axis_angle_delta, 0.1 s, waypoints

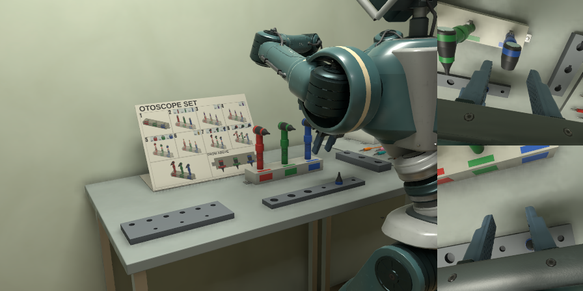R 355 -15 918, 47 0 -88, 0 -100 0, 40. L 496 -75 1032, 0 0 -100, 1 -100 0, 46. Base. Camera -587 796 1248, 87 -42 -24, -44 -89 -5

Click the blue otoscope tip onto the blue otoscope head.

right position: -1.4 -1.2 -1.4; rotation: 0.03 1.00 0.00 9.7
left position: 0.0 0.0 -0.1; rotation: -0.17 0.98 -0.10 0.5
base: 0.0 0.0 0.0
